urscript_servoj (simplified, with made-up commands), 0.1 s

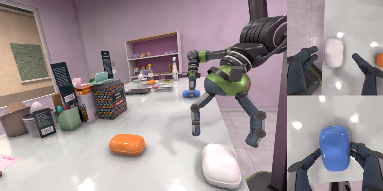R joints 60 -15 105 40 -96 75, 284 -429 23, 6 -6 -100, -71 -70 0, 67, tips 0 -42 146, 12 43 147, -12 42 147. L joints -16 14 79 9 -43 135, 668 89 91, 37 22 -90, 66 -74 9, 88, tips 0 53 146, 12 -52 146, -12 -52 146. Torso joints 816. Camera 923 284 264, -37 -90 -23, -90 41 -12
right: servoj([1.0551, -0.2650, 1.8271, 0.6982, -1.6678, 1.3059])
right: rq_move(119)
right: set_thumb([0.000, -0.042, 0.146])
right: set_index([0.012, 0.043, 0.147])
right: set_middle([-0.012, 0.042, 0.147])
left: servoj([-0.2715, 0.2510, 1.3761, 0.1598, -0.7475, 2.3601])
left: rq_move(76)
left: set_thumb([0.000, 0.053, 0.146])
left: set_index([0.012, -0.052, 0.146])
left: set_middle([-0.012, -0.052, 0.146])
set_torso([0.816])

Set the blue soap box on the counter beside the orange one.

right: servoj([1.0341, -0.2708, 1.9145, 0.7059, -1.7162, 1.3750])
right: rq_move(151)
right: set_thumb([0.000, -0.030, 0.144])
right: set_index([0.012, 0.032, 0.146])
right: set_middle([-0.012, 0.032, 0.146])
left: set_thumb([0.000, 0.054, 0.145])
